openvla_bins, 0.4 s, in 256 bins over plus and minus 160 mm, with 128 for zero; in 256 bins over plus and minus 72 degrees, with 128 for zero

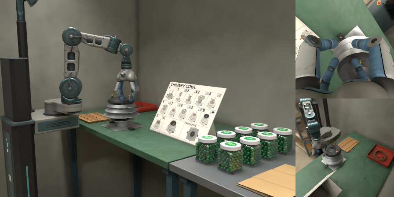R -116 -4 1701, 1 99 15, -62 -12 78, 56, tips 0 -36 157, 35 0 158, 0 39 158, -36 0 157. Base. Camera 437, -1 -99 -15

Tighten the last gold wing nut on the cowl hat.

110 125 148 128 128 128 79 128 128 128 128 128 128 128 126 127 128 128 128 128 128 128
